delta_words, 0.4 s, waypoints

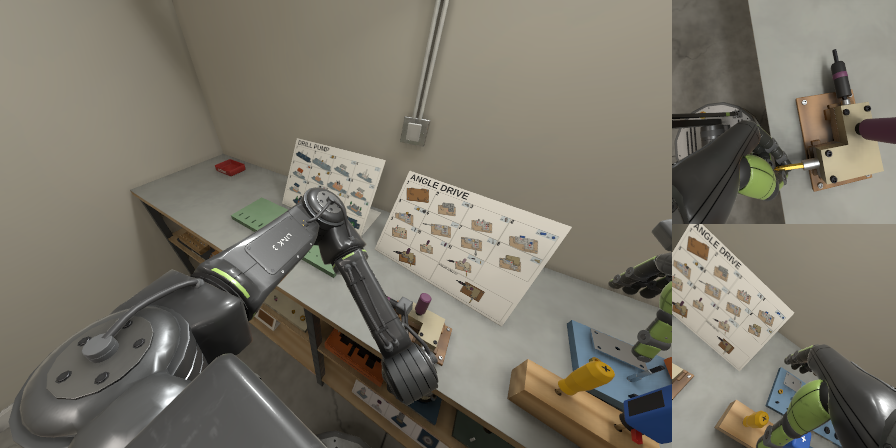R 407 293 157, 0 100 0, 58 0 81, 96, tips 15 -12 123, 21 106 124, 4 106 125, -13 107 122, -28 104 102. L 187 579 188, 75 65 14, 65 -69 -30, 0, tips 7 -45 121, 18 -50 122, 7 -43 70, -10 -40 62, -21 -40 56. Base. Head 36 40. Camera 607, 0 64 77, 100 0 0

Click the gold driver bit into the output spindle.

R right 0t500500500 L left 1 up 1 away 1 tipaway 0 open 7t507513503i497487503m500500504r500500502l500500503 B500500500 E501500
